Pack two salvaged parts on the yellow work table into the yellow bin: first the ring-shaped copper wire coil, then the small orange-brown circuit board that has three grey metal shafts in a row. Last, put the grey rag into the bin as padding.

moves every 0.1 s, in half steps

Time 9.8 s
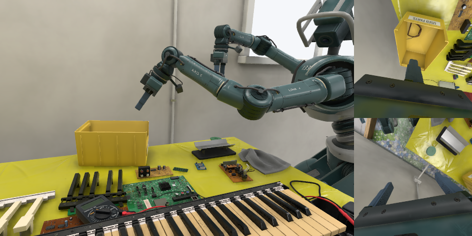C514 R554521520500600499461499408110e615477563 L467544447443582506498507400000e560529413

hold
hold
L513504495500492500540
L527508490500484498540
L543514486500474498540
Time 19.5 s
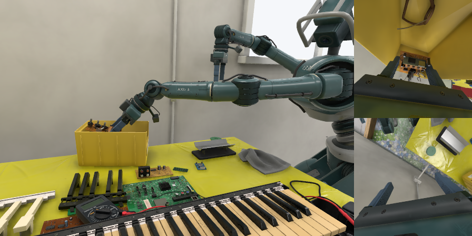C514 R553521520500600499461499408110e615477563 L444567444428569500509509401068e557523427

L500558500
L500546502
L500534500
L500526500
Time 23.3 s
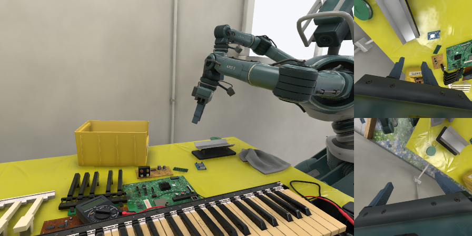C514 R554521520500600499461499408110e614477563 L524557451476597502471495404045e574512385

L618522511492516475500e509500491
L618522511492516475500e507502493
L616520511492518473500
L616520511492518473500
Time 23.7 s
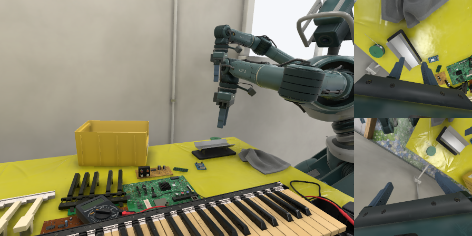C514 R554521520500600499461499408110e614477563 L546560453491600499461495408045e576512383

L616520511492516475500
L614520510492516475500
L610520510492516475500
L590530508494512479500
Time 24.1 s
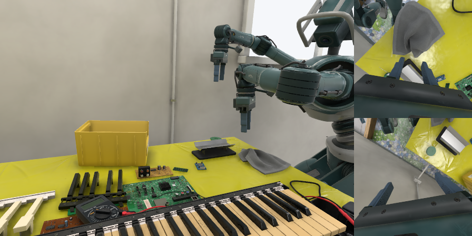C514 R554521520500600499461499408110e615477563 L573565455510599492448498415045e574513385

L566540508495508486500
L536542505499506492500e491510511
L514534503500502496500e498506504
L502520500500500498500
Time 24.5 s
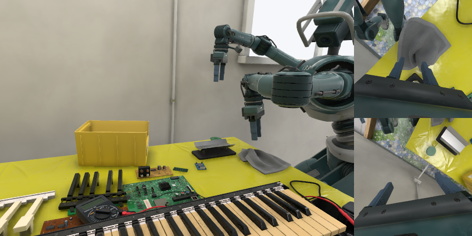C514 R554521520500600499461499408110e615477563 L583573456516598489444500417045e573516387

hold
hold
hold
L500500500500506500500
L502502500498514498500
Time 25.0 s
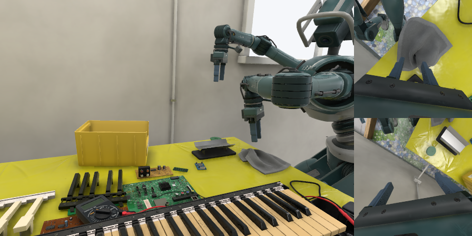C514 R554521520500600499461499408110e615477563 L583574456516598489443500418045e572516387

L504504500496522496500
L504506498494526495500
L506508497494530495500
L506512499495530493500
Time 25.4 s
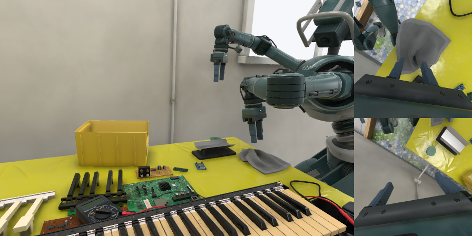C514 R554521520500600499461499408110e615477563 L584575456517597484431500428045e570517390

L504524498494524495500
L502536498496516498500
L502542500500508498500
L500540500
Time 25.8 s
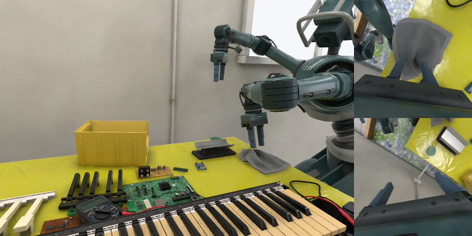C514 R554521520500600499461499408110e615477563 L584582455517596478420500440045e568520393

L500534500500500500500
L500528500
L500516500
hold
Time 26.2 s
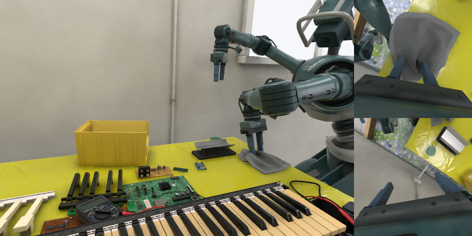C514 R554521520500600499461499408110e615477563 L584587455517596478420500440045e568522393

hold
L500502500500500500460
L500502500500500500460
L500500500500500500460
L500500500500500500466
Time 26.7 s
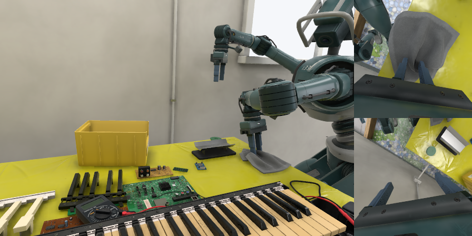C514 R554521520500600499461499408110e615477563 L584588455516596478420500440025e568522394

hold
hold
hold
hold
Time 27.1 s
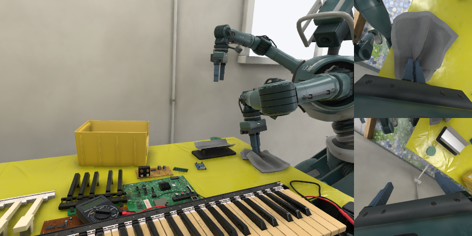C514 R554521520500600499461499408110e615477563 L584588455516596478420500440004e568522394

hold
hold
L500478500
L500452500
L500424500e501464494
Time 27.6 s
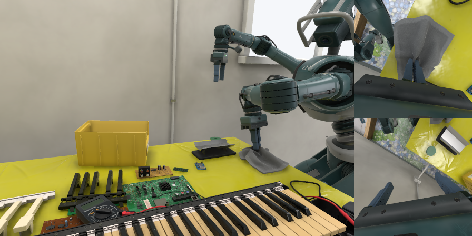C514 R554521520500600499461499408110e615477563 L584581455516596478420500440004e568521393

Re502498500 L502406500e500454496
L502394500e500454496
Re500502500 L498392498e502456498
L482394496502498502500e506458497
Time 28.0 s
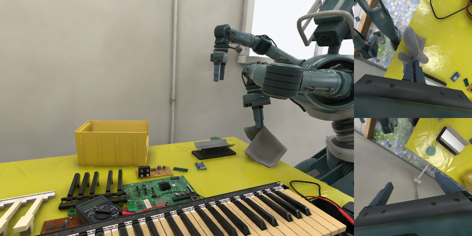C514 R553521520500600499461499408110e614476563 L584561455516596478420500440004e569511392

L464402497503494506500e509466491
L434420494507486513500e515466487
L410444494508482517500e518470482
L396458492510480521500e516480483
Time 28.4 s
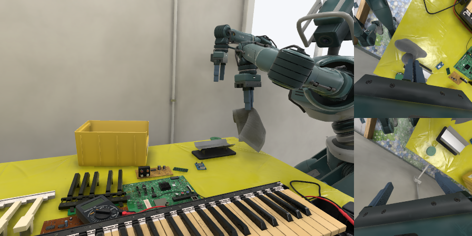C514 R554521520500600499461499408110e615477563 L571544454510598484426496433004e572504389

L392464492510478523500e511488487
L390468492512478523500
L388470492512478523500
L388468492512478525500
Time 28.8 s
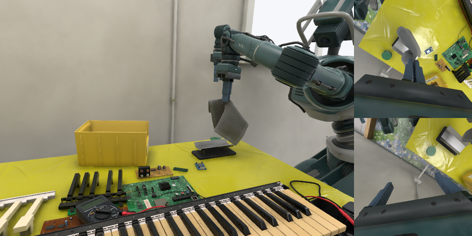C514 R554521520500600499461499408110e615477563 L545536452494600494440491421004e573502388

L388468494512478525500
L388468494512478525500
L388468494512478523500
L386468492512478523500e490488517
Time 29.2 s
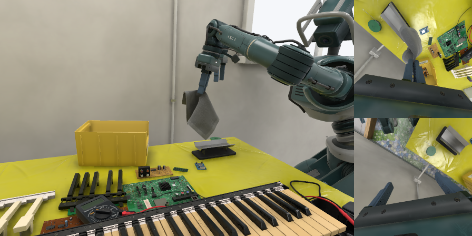C514 R554521520500600499461499408110e615477563 L524530451480598499453489413004e571501390

L386470492510478525500e488486523
L386474492510476525500e483490529
L384482493512478525500e481496530
L382486491512478525500e479502534
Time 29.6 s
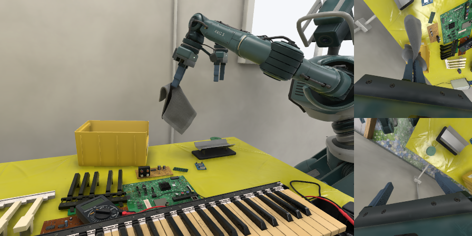C514 R554521520500600499461499408110e615477563 L497524448461592503471490405004e568499396

L382492489512478525500
L382498491512478523500
L382502491512478523500
L384506491512478525500
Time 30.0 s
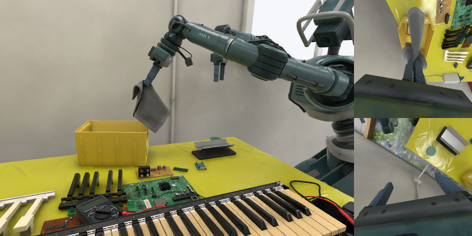C514 R554521520500600499461499408110e615477563 L472523446447585503487496401004e563500406

L388508492510478525500
L402508493508480521500
L418506496508484517500
L440506496507490513500
